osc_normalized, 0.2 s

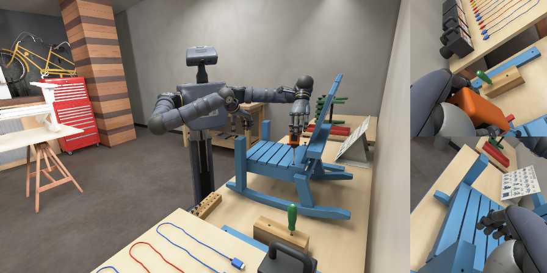R 372 72 378, -5 6 -100, -43 90 8, 79, tips 15 -1 125, 22 94 126, 4 94 126, -13 94 122, -28 93 107. L 553 244 394, 0 -1 -100, -63 78 -1, 36, tips 23 -21 124, 19 -72 125, 3 -72 126, -12 -67 121, -28 -68 109. Base. Camera 1236 -391 664, -91 29 -30, 33 94 -7

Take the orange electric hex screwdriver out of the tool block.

[0.002, -0.001, 0.076, 0.088, 0.093, -0.190, -0.66, 0.000, 0.000, 0.000, 0.000, 0.000, 0.000, 0.000, 0.000, 0.000, 0.000, 0.000, 0.000, 0.000, 0.000, 0.000, 0.000, 0.000, 0.000, 0.000, 0.000, 0.000, 0.58, -0.017, -0.004, -0.002, 0.004, 0.013, 0.000, 0.001, 0.006, -0.004, 0.006, 0.008, 0.001, 0.000, 0.000, 0.000, 0.000, 0.000, 0.000]
